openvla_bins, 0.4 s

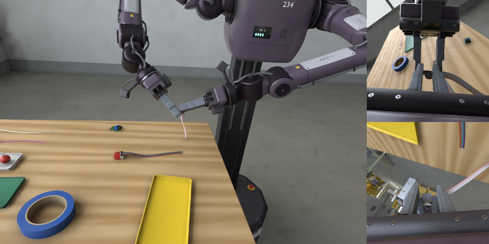R -21 -28 686, 62 78 -3, 1 3 100, 32. L 2 -42 684, -96 28 4, 6 7 100, 16. Camera 468, 7 -87 -48

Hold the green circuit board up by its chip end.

122 124 128 128 129 128 98 128 128 128 128 128 128 0
